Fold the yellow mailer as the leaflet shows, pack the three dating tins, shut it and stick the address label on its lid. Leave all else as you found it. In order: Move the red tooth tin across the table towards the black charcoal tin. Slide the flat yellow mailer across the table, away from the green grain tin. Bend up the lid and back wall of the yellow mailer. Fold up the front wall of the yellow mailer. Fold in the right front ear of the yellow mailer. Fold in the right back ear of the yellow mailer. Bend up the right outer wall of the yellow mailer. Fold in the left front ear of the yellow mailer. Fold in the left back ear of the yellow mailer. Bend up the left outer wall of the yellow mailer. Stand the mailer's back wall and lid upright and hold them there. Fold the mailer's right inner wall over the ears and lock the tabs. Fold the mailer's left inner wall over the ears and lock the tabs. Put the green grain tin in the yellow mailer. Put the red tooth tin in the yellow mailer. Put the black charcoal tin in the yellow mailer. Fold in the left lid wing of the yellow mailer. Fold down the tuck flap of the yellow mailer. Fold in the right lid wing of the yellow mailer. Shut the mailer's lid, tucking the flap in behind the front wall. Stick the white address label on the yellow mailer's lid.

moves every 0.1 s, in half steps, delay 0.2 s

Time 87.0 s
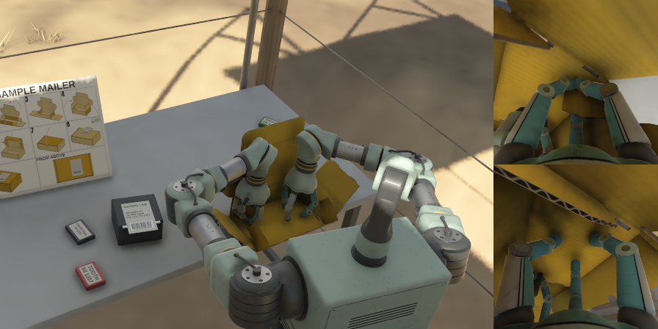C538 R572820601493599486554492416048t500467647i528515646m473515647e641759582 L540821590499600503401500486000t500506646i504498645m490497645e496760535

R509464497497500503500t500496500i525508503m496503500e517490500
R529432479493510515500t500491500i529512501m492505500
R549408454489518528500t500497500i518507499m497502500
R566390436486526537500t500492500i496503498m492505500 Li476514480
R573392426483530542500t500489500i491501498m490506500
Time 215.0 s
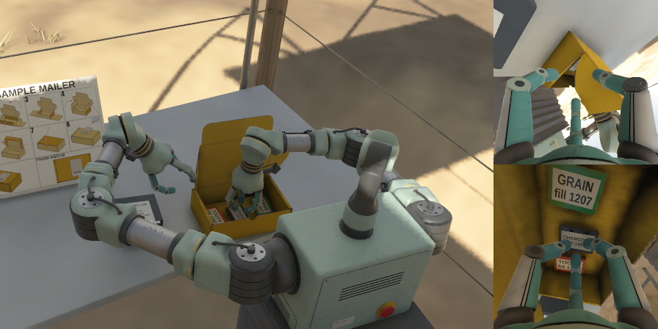C538 R534810594492599511505511401020t500483647i517511649m485508647e608754598 L491787587562576521485485598059t500537646i532481646m467481646e449748505

R578436474517480511500 L564528379498476541500t500498500m504503500
R596434484509488507500t500498500i501501499m498501500 L585526405499472545500t500494499i492505498m508505498
R608430510495502517500t500491500i508504500m492504500 L608522458501472544500t500495500i496502500m504502500
R611424541484512531500t500498500i502501500m498501500 L624514512504472539500t500489501i491505501m509505501
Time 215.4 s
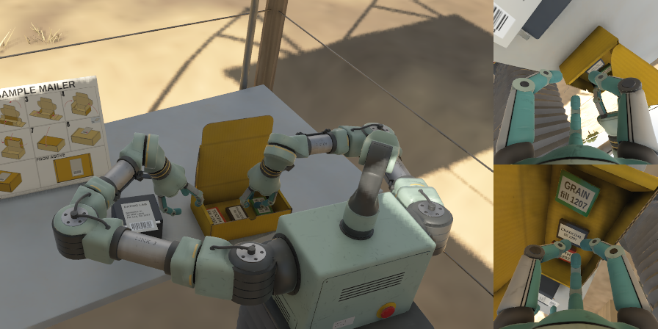C538 R542801589480595522519526405018t500483647i515508647m485509647e618751601 L497792568542587526477483596046t500531646i527484646m473485646e443747490

R613424563474520546500t500492500i507504500m493504500 L629510557505474537500t500490501i492505501m508505501
R612424574471524553500t500497500i502501500m498501500 L630510582504476535500t500498500i498502500m502501500
R610428575467524557500t500490500i509505500m491505500 L620516597504476535500t500491496i489506495m511506495
R607430572466524557500t500496500i503502500m497502500 L609526605507476536500t500499500i498501500m502501500
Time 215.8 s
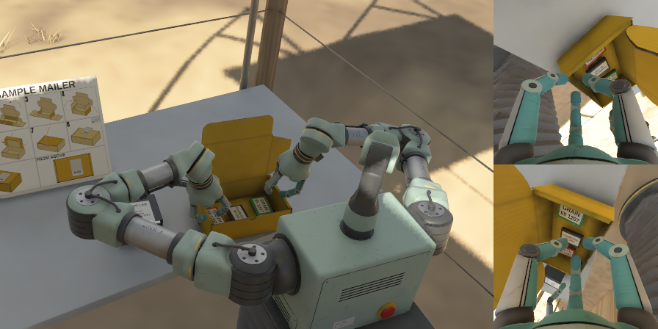C538 R558790595466592516509521403031t500476647i520511647m480512647e641750601 L514795570519593531468475592025t500520647i518489647m482490647e448744503

R598436571461522557500t500492500i508505500m492505500 L593540604507480530500t500491497i490505496m510506496
R584440572459522557500t500487500i513508500m487507500 L579550599t500487494i485509491m516509491
R541450577459520556500t500479500i519511500m481511500 L552568577503492509500t500501501i502499502m498499502
R490460584459520551500t500483500i516509500m484509500 L524584553t500502501i501500501m499500501
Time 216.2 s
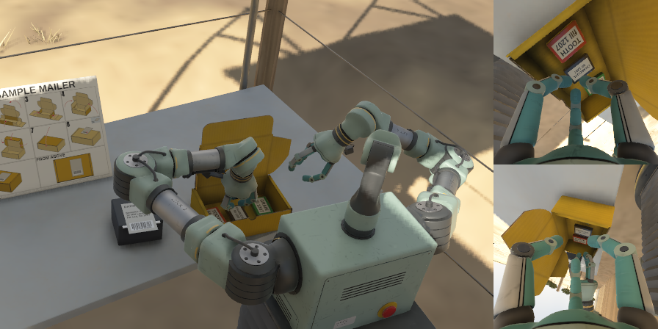C538 R573780606441580505494502400048t500467647i527516647m473516647e670757592 L530800586498594534463467587010t500513644i511493644m489494644e466741530

R447466589456516550500m490506499 L502584529t500507504i507495505m492495505
R425468591456514550500 L495572515t500504502
R422464595462512542500 L496556506
R425458593471510532500m501500500 L499546503i502499501
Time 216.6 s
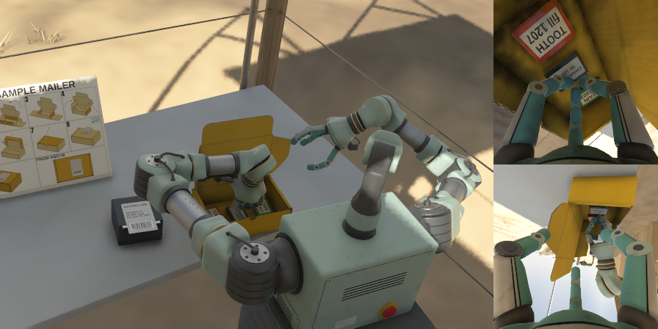C538 R572773619421561496487477404087t500448647i544526647m455526647e676763587 L534812595495594535461466586012t500515646i512493645m488493645e476748539

R428466567484506521500i500500499m501500500 L500532500
R425482527494502513500t500501499
R421500495500498506500t500504500i496498500m505497500 Li504495503
R422508478504498505500t500501500i499500500m500499500 Li506493504m496495503
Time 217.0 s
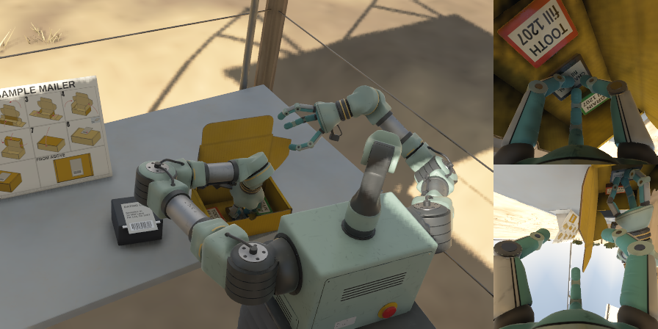C538 R561767631411545492488460409088t500448647i545526647m455526647e662768592 L535817595495593536462465585012t500517647i511496644m488495645e477752539

R441508477 Li507492505
R464504483i501501500m498501500 Li508491506m495492504
Rt500499500 Li509490507m495491505
Ri501500500 Li510489507m494490505
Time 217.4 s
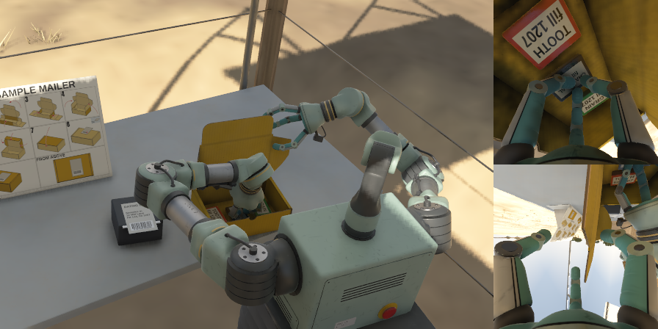C538 R550769629410543491490461408085t500450647i543525647m456525647e654770594 L534817595495593536462465585011t500517647i510496643m488496644e477753539

R497498499 Li511489508m494490505
Li512488508m493489505
Li513488508
Li514487508m492488505
Li516487508
R496500499 Li517486509m491488506
Li518486509m490487506
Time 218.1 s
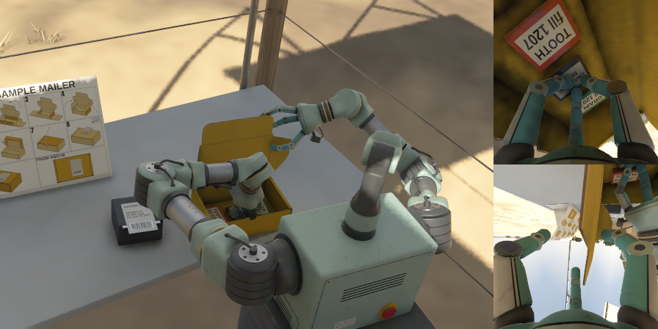C538 R549769629410543492490461408086t500449647i544525647m456525647e653771594 L534817596495593537461465585012t500517647i510494644m488494645e477753539

Li519486509
Li520485509m489487506
Li521485508
Li522485508m489487505
Li522484508m488488505
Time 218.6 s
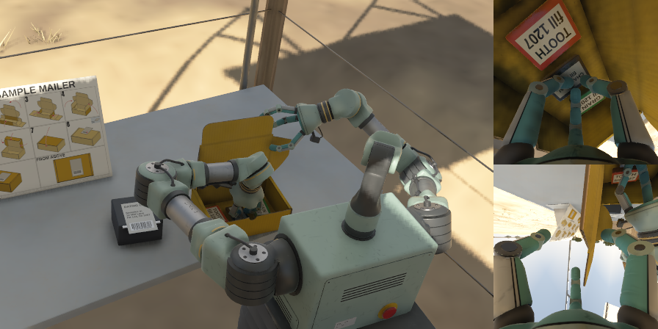C538 R548769629410543492490461408086t500449647i544525647m456525647e653771594 L534817596495593537462464585013t500517647i510493645m488492646e477752539

Li523484508m488488505
Li524484508m488488505
Li524483508m488488505
Li525483508m487488505
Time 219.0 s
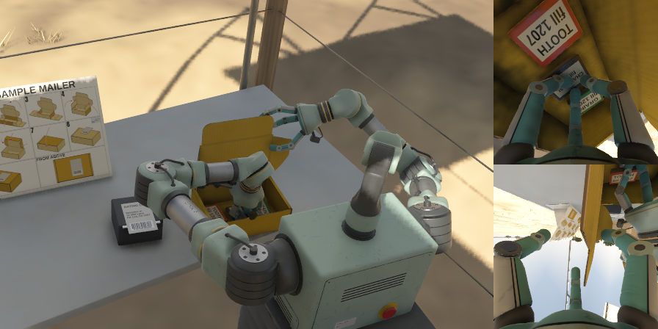C538 R549769629410543492490461408086t500449647i544525647m456525647e653771594 L535816596495593537462464585014t500517647i511493645m487492646e477752539

Li525483508
Li526482508
Lm488489505
Li527482508
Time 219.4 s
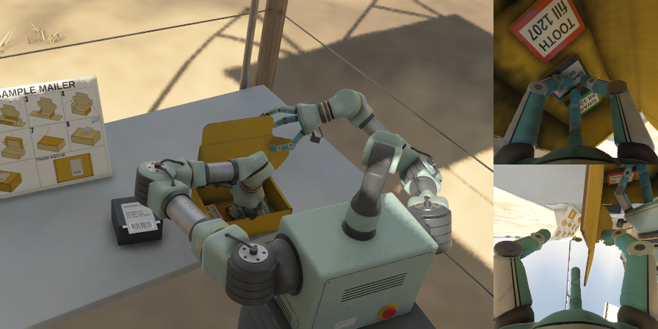C538 R549769629410543492490461408086t500449647i544525647m456525647e653771594 L535816596496593537462464585016t500517647i512493646m486491647e477752539

hold
Li528481507m489490505
R497498499508494504500t500501500i498499500m502499500
R498494494524484513500t500508499i489494499m511494499 Li529481507m489491505
R498492490539472524500t500505500i496498500m504498500 Li529480507
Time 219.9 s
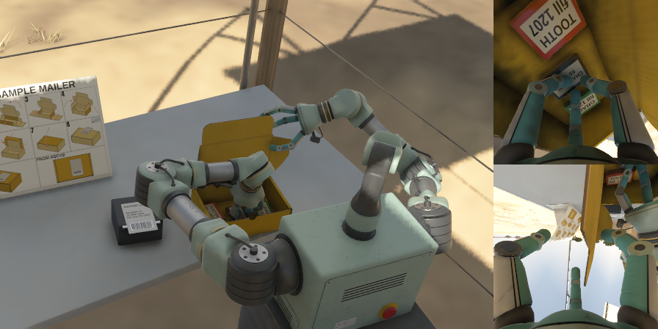C538 R549769629410543492490461408086t500449647i544525647m456525647e653771594 L535816596496593537462464585017t500517647i512493646m485490647e477752539

R499490485551464530500t500506500i494496500m506496500 Lm489491505
R498492482556458531500t500500501i502501500m498501500 Li530480507m489492505
R501490478558454530500t500499500m499501500
R501490474558452526500t500499500i501500500m499502500
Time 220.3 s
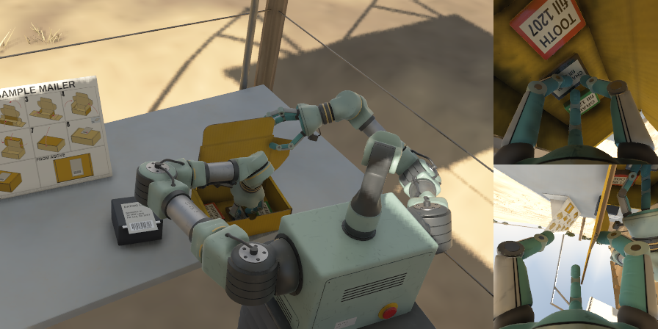C538 R549768628408536487504476403073t500455646i538522646m462522646e653773593 L535816596496593537462464585017t500517647i513493646m485490647e477752539

R500490472560452525500 Li531479507
R500490470561452520500t500502500i499496500m503501500 Lm489493504
R498494471563452515500t500509499i490490499m512496499
R498498471567454509500t500515497i483484496m519493496 Li532478507
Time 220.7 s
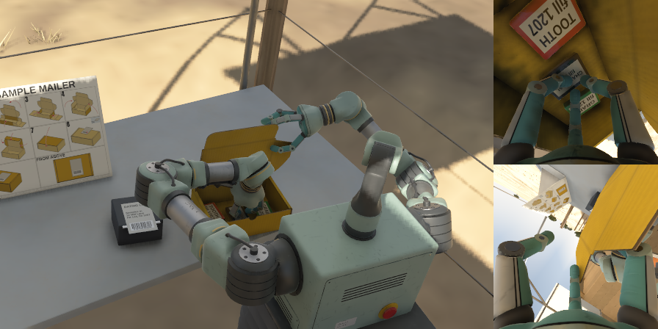C538 R549766624408529474529507405076t500455647i539527646m461520646e650774594 L535816596496593537462464585017t500517647i513493646m485490647e477752539

R497502474571456502500t500521494i473477491m528489491
R497506475573460497500t500516496i476479492m522494493 Lm489494504
R498510477574464492500t500494503i503498502m493508504
R499516479574472488500t500491505i510501506m492511507 Li533477507
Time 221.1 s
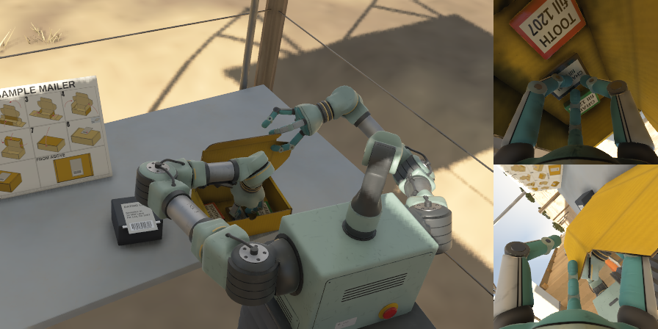C538 R549766619414534462549538422045t500470644i527522644m475508643e648770596 L535816596496593537462464585017t500517647i513493646m485490647e477752539

R498520484569482479500t500494504i511502506m489510507 Lm490494504
R498524488564496470500i509498504m492511505 Lm491494504
R495524493558510462500i509496502m492514505 Li533476506
R496520501553524457500t500498500i512497501m490518505 Lm504503498
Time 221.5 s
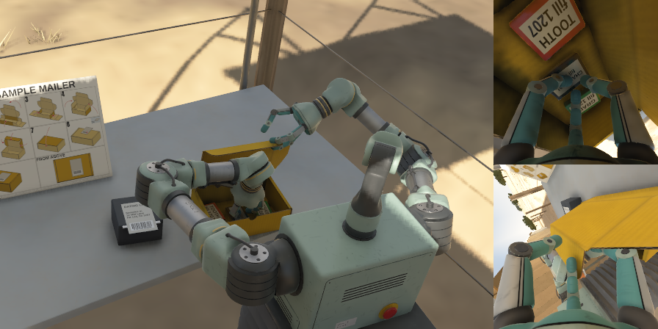C538 R550767615422552465562559449042t500468647i521521646m476504643e648763598 L535816596496593537462464585018t500517647i513493646m484491647e477752539

R498514507549534452500i512496500m490519504e491438512 Li533474507m509505496
R502508510545540447500t500499499i510495500m495517502e473428514 Lm508505496
R501506508540542445500i507494500m500513501e452418515 Li533474508m505503498
R500506506536540440500t500501500i497495500m508502500 Lm503502499
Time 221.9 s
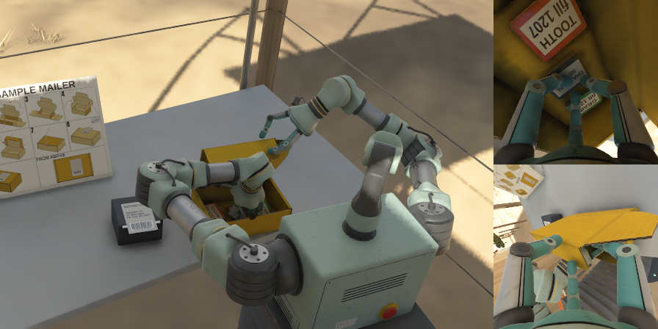C538 R550771615434574488571558460054t500467647i529519647m465514648e649755599 L535817596495593537462464585020t500517647i513494644m481489649e478753539

R497508503530538436500t500501500i495498500m512494499
R496510501528536437500t500501500i489496499m513492498 Li532474508m504502499
R495512498531536446500t500500499i493498499m514492498 Li532473508
R497512497532532460500i494498500m512493499 Lm505502498
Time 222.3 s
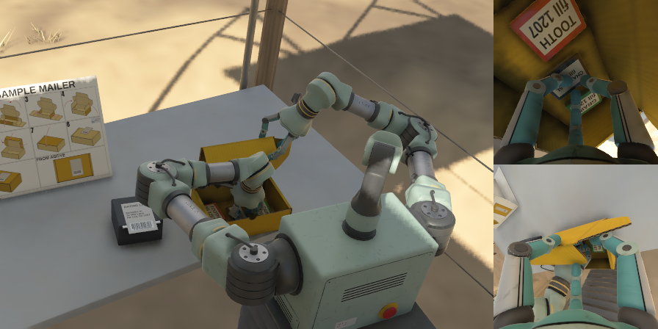C538 R551772617459590514578543454056t500466647i529515647m465521648e641742601 L535817596495593537462464585018t500517647i514494644m483490647e478752539

R497508499525522476500i496498500m507497499
R501502497511510490500t500504500i505503500m500501499 Li531473508
R507492495496500501500t500505501m498503499 Lm506503497
R512480493486496509500t500499501i511506500m492506499
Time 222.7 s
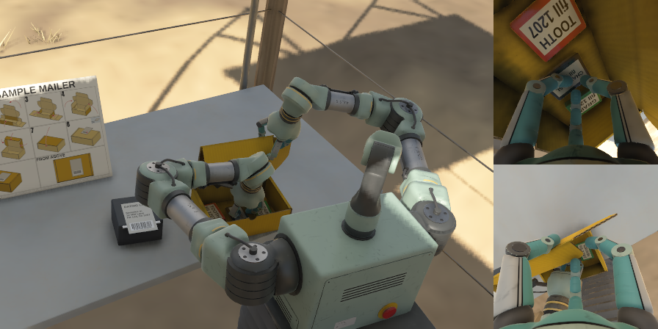C538 R551774617486593533578531446043t500465646i521512647m475514648e628730601 L535817596495593537462464585018t500517647i513494644m483491648e478752539

R515464499480498514500t500496500i508505500m492506499 Lm507503497
R516442503476504517500t500497499i505503500m494504499 Li530472508
R515418507476512517500
R513410506480516516500 Lm508503496
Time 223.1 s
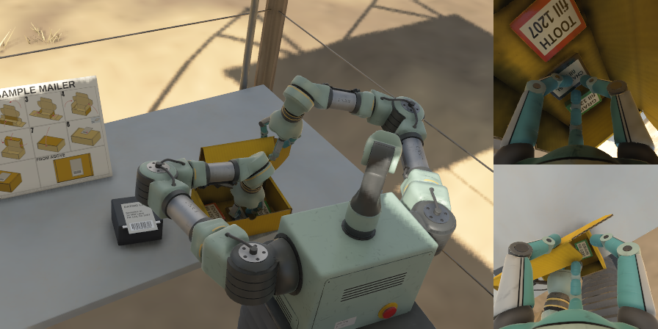C538 R553772617484594529577530444056t500464647i530518647m468519646e631730601 L535817596495593537462464585018t500517647i514494644m483491647e478752539

R510430503486514509500m501500500 Li529472508
R504460499493508505500m502499501
Rm503498501
Li528472508m509503496
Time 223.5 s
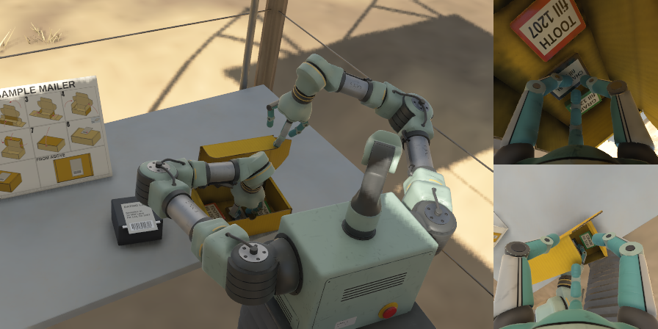C538 R555760617478595520571530436060t500463646i532519647m465521646e634726601 L535817596495593537462464585018t500517647i514493644m483491647e478752539

Li528471508
Lm510504495
Li527471508
R510500509496500501500t500496500i503502500m497501500 L493524492496500499500
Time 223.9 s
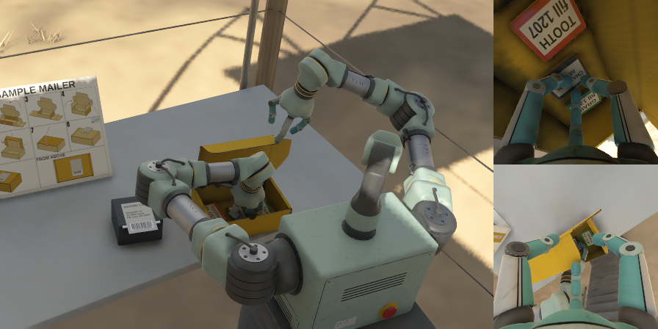C538 R555759617477596519570530435058t500463646i532519647m468519647e635725600 L535817596495593537462464585018t500517647i514493644m483491647e478752539

R543502535485498505500 L491524493492500501500m511504495
R575506560474494510500 L491524493485498501500i526471508
R600508576464492513500 L491524493483498500500m512504494
R600514581461492514500 L489524493481498501500
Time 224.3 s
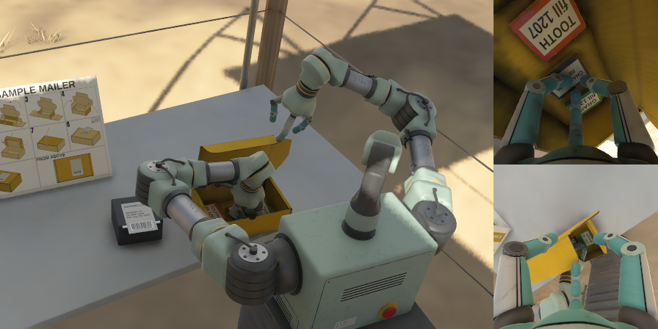C538 R558759620476596515570528434064t500460646i534520647m466520647e636725600 L535817596495593536462465586018t500517647i514493644m483491647e478752539

R574526586459492515500 L488524491481498501500
R535540589462492514500 L488524491479498501500i525471508m513504494
R493554592468494512500 L486524490479498501500
R463568584476490509500 L486524490481498501500
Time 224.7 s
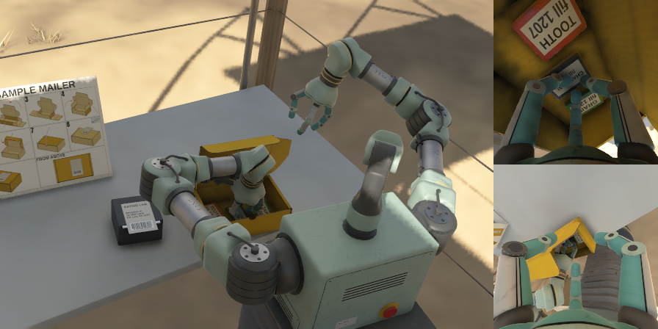C538 R572761632468595494571519432065t500460646i535520647m465520647e646729600 L535817597495596528462472588018t500517647i514493645m483491647e479751541

R439582561484474508500 Li524471507m514505493
R432592529491464510500
R445586496495468508500 Lm515505493
R473572472495484508500
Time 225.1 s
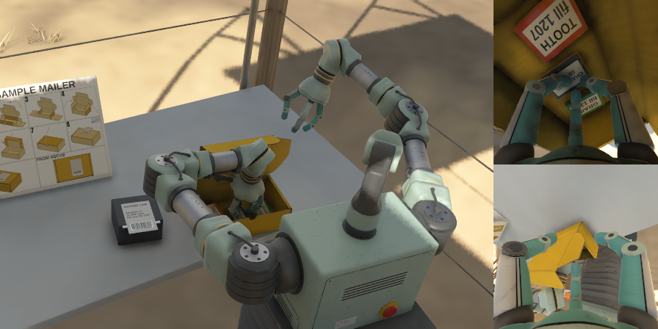C538 R567772644465591478576514436065t500460646i535520647m465520647e633731601 L534817597494598521462479590019t500517647i514492645m483491647e481750542

R502550452491502512500 Lm516505493
R523536441485518516500e604578500
R532528429477532523500e627598492 Li524473507m516506492
R529528423470542528500m500501500 Li523473507m516506492
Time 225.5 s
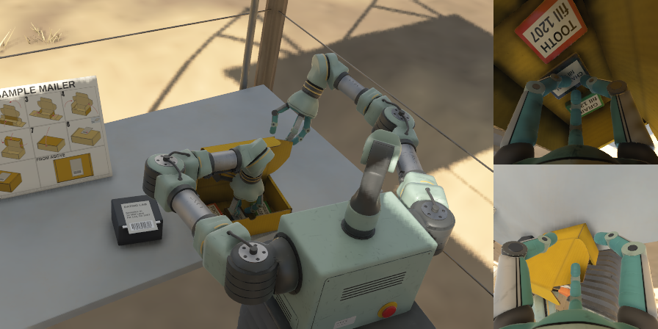C538 R563783640462588471580516442065t500460646i535520647m465520647e627738602 L534817597494598520462479590019t500517647i514491645m483491647e482749543

R516532415466550529500 L491524486m517506492
R497536416462556531500m499503500 Li522474508
R473534420459562532500m499504500
R454528434457562533500m498504500 Lm517506491
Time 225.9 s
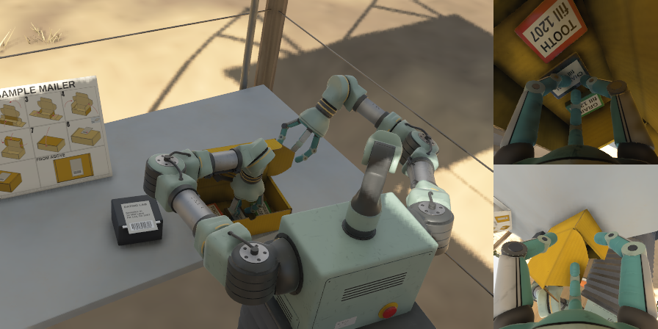C538 R566788629444577469563516424064t500460646i535520647m466518646e646754600 L534817597494598520462479590019t500517647i514492645m484491647e482749543

R437520455455558529500 Lm518506491
R434514475460548525500
R447508489472532517500m497501501 L491524488
R469502496488512507500m496501501 Li521474507
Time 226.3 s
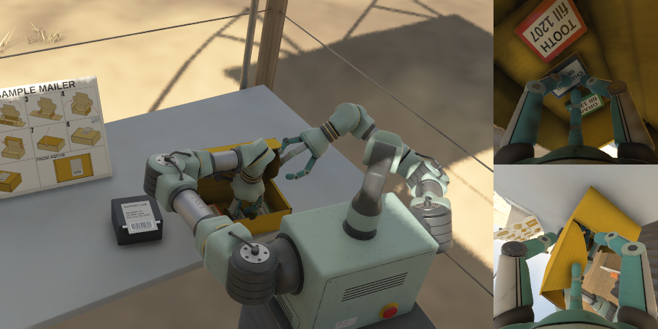C538 R560792620424560475534505406064t500460646i535520647m467521646e658772592 L534817597494598520462479590018t500517647i514492645m484491647e482749542

R496494501508488493500 Lm519506490
R514488503524468483500m496500501 Li521475507
R532482505536456476500m496500501
R548476508540452475500 Li520475508
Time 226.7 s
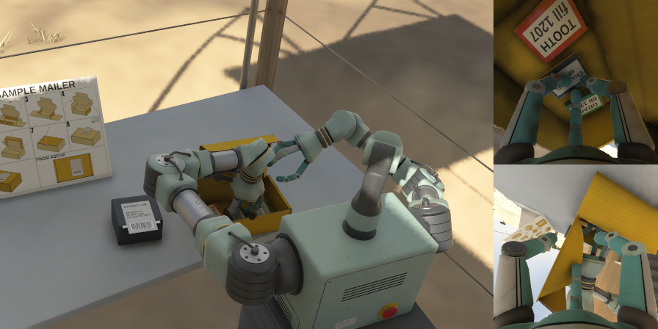C538 R555793619420555476529500404065t500460646i535520647m466522646e656778591 L534817597494598520462479590018t500517647i514492645m484491647e482749542

R567466514536452476500m497500501
R572462516529458481500m498499500 Lm520506489
R556468514519470487500
Rm501499500
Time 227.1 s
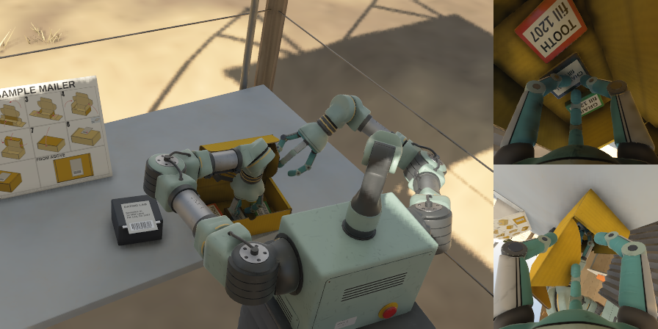C538 R563790621435570470552513416067t500460646i535520647m463521647e655766595 L534817597494598520462479590018t500517647i514492645m484491647e482749543

Rm502500500
R502496499 Li519475507
Lm521506488
hold
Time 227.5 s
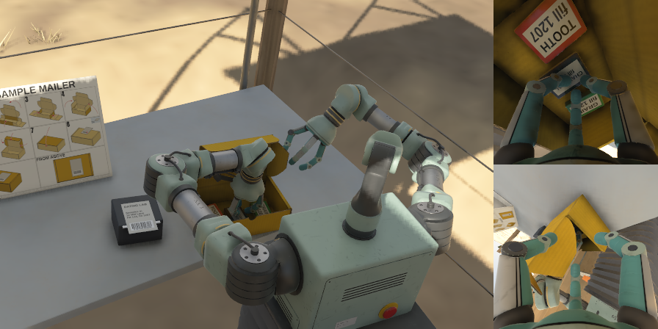C538 R569787622441574468561515422066t500460646i535520647m464520647e656759597 L534817597494598520462479590018t500517647i514492646m484491647e482749543

hold
Li519476507
Lm522507488
R497498497
Li518476507
Lm522506487
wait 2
R509464490492510503500t500494500i505503500m496503499 L492502484m523506487
R517432488483522506500t500496500i504502500m497502499 L496478478499496498500
R501414496476530509500t500488500i510506500m490506500 L501454468508486493500i517477507m514504492
R472414510472532510500t500496500i503502500m497502500 L510434458519476487500i516481506m489497507
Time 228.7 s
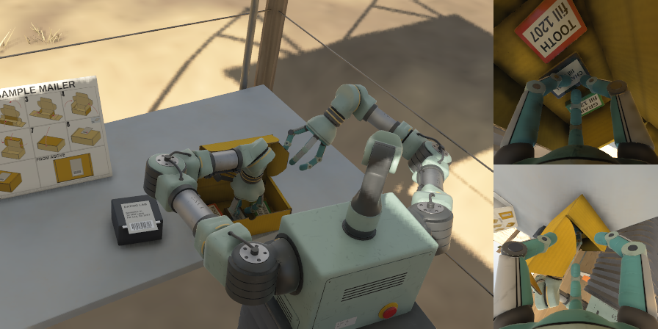C538 R569786622441574468560515422068t500458646i536521647m463521647e656759597 L534816596494598520462479590016t500517647i515491646m489493645e482749543

R441422524472530510500t500490500i509505500m491505500 L502420448524474485500i507490501m482495510
R424432532476526509500t500497500i504502500m497502500 L486414439522476485500i490514497
R437454527481518507500t500489500i510506500m490506500 L464420426514484491500i485519495m491498504
R462476518t500483500i515508500m485508500 L443428419507492491500t500504500i491517495m493497502
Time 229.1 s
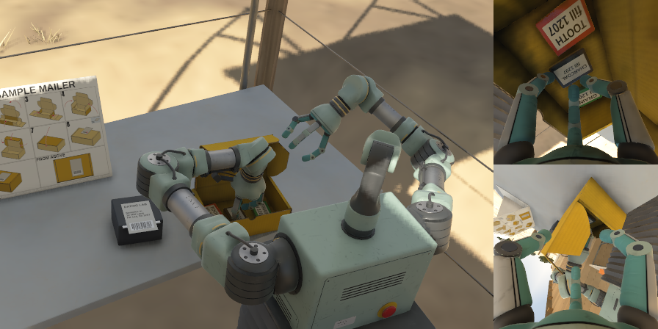C538 R567774623432567469546506412085t500449646i543525647m457525647e657757597 L535809591496597525452476585030t500517646i530468653m494494643e477746539

Rt500485500 L417434418503502484500t500509500i501506496m490495501
L395434421502508471500t500503500i501504498m496498500
L377436426503514463500t500509500i507498499m492495500e375508322
L368438429503516456500t500504500i503499500m497498500
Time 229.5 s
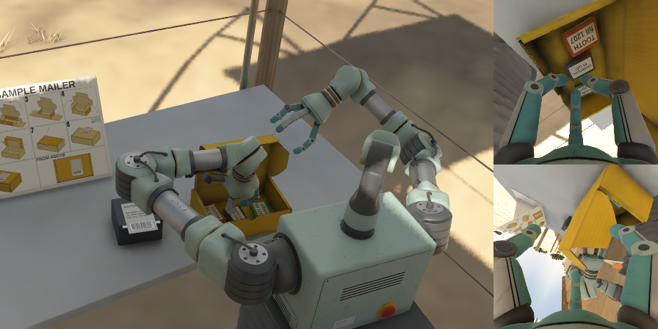C538 R559768627428562469539500408119t500432647i558533647m442533647e650755599 L528797581500595531446474580026t500521647i518488648m483490647e465742529

L368438442504518454500t500511500i510494500m490494500
L374434459506518453500t500503500i503498500m497498500
L380428486509518454500t500509500i509495500m491495500
L388424513509516454500t500503500i503498500m497498500
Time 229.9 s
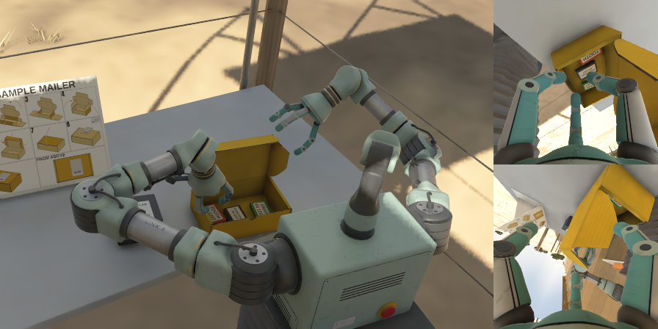C538 R559768627428562469539500408124t500430647i560535647m439535647e649755599 L509788570522592531448484584040t500529647i524486647m476486647e447743502

L404428546511516454500t500510500i510495500m490495500
L426440572512518451500t500503500i503498500m497498500
L464458598513518453500t500510500i509495500m491495500
L496474618511516455500t500515500i513492500m486492500
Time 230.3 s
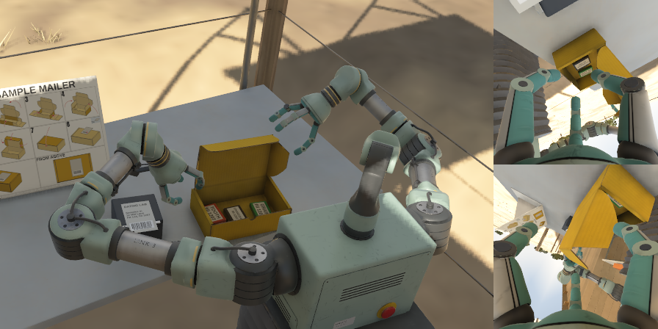C538 R559768627428562469539500408124t500430647i560535647m439535647e649755599 L492777570547583532452493588057t500537647i531482647m469482647e442744487

L524476630509512467500t500523500i520488500m480488500
L535472626506506476500t500523500i521488500m479488500
L532472593t500516499
L521480552502500493500
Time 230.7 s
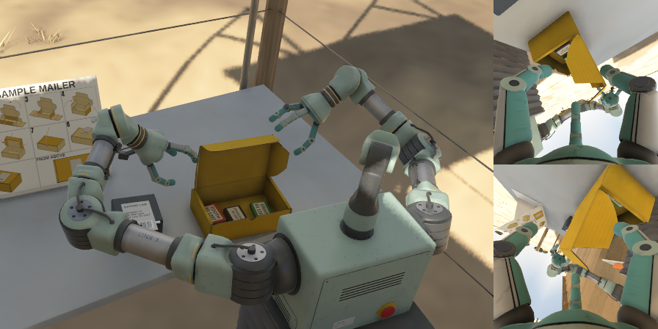C538 R559768627428562469539500408124t500430647i560535647m439535647e649755599 L489772587568567531459499591091t500554647i546473647m454473647e447747500

L511490517501500497500t500503500i503498499m497498499
L503494503
hold
hold
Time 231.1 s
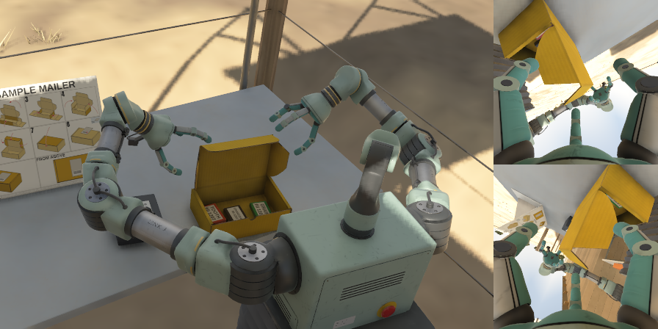C538 R559768627428562469539500408124t500430647i560535647m439535647e650755599 L493768599572562531461500592123t500570646i560465647m440465647e452746511

hold
hold
hold
R503496497 L500498494
hold
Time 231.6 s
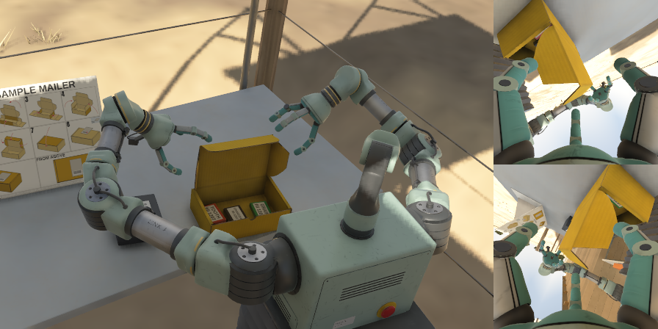C538 R559768627428562469539500408124t500430647i560535647m439535647e649755599 L493768599572562531461500592125t500571647i561465647m439465646e452746511

hold
R503496497 L501496496
hold
hold
R480504486t500501500i499500500m501500500 L523504504t500498500i499501500m501501500
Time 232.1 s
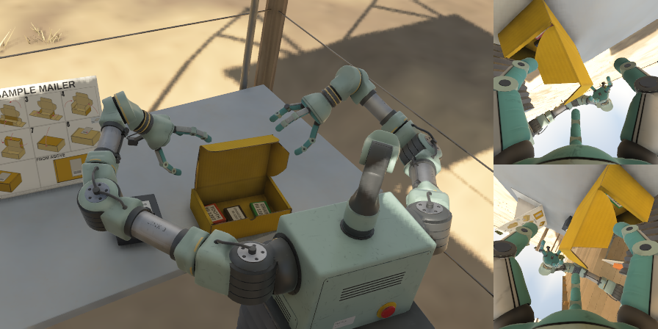C538 R559768627428562469539500408124t500430647i560535647m439535647e650755599 L492768599572562531461500592125t500571647i561465647m439465646e452746511

R461512476502500499500t500505500i497499500m503499500 L542512510t500495500i496502500m504502500
R455518470i497498500m504498500 L553518511t500496500i496502501m504502501
R464518471501500497500t500504500i497498500m504498500 L547520506500498500500t500494501i493504502m507504502
R478514476501500497500t500502500i497498500m504498500 L535516498t500498500i496502500m504503500
R490510478t500506500i493496500m507496500 L525512493498498501500t500495499i494504499m506504499
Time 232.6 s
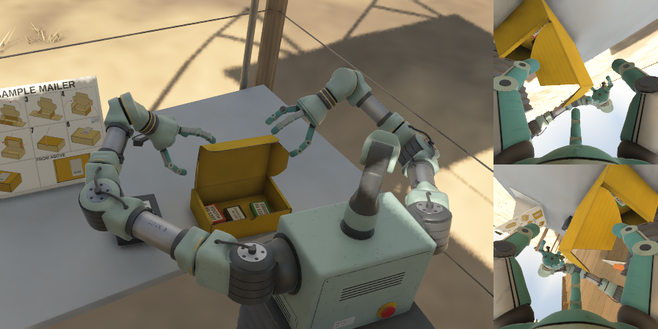C538 R555770625428562469539500408118t500434647i558534647m442534647e648757599 L497770600572562531461500592118t500567647i558466647m442466647e453748512

R497508480501500497500t500508500i492496500m504498500 L517508489499500503500t500496500i502499499m498499499
R499508481501500496500t500509500m506496500 L513508489497500503500i497502500m504502500
R501510480502500493500t500507500i496498500 L512510487496502506500t500494500i492505500m509505500
R501512480503498490500t500506500i493496500m507496500 L512512485495502508500t500497500i493504500m508504500
